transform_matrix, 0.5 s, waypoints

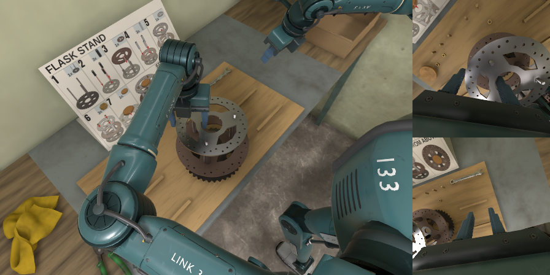R 460 -272 212, 37 -3 -93, -10 -99 -1, 32. L 491 36 180, -1 1 -100, -79 -61 0, 70. Base. Camera 186 280 724, 38 -37 -85, -74 -67 -3
right matrix: 0.923 -0.102 0.371 0.460 -0.097 -0.995 -0.033 -0.272 0.372 -0.005 -0.928 0.212; gripper: 0.032
left matrix: 0.612 -0.791 -0.005 0.491 -0.791 -0.612 0.010 0.036 -0.011 -0.002 -1.000 0.180; gripper: 0.070
base: 0.000 0.000 0.000

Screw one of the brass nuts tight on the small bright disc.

left matrix: 0.613 -0.790 -0.008 0.491 -0.790 -0.613 0.006 0.036 -0.010 0.003 -1.000 0.196; gripper: 0.079
